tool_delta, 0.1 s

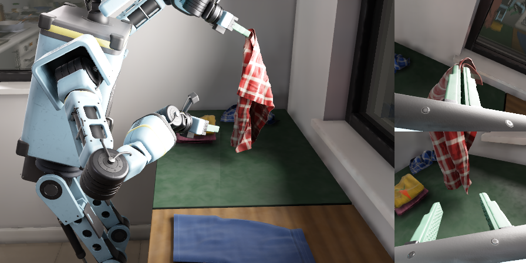R 34 524 1325, 60 38 70, 76 0 -65, 60. L 168 247 1507, 83 50 26, 31 0 -95, 2. Base. Camera 1533, 0 38 93, 100 0 0

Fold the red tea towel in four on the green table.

L500500500500500500498 B500500500
